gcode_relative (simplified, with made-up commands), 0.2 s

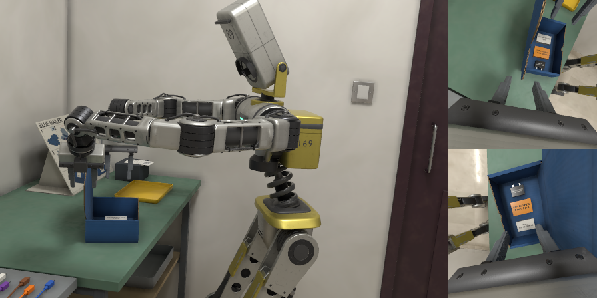R 487 -52 967, 1 15 -99, 100 -1 1, 55. L 574 162 1000, 0 -50 -87, -100 2 -1, 44. Base. Camera 457 1539 1376, -18 -96 -19, -98 17 7

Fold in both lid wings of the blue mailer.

T1 G91 G1 X1.2 Y-51.8 Z16.0 A4.8 B0.1 C0.0 S54.9
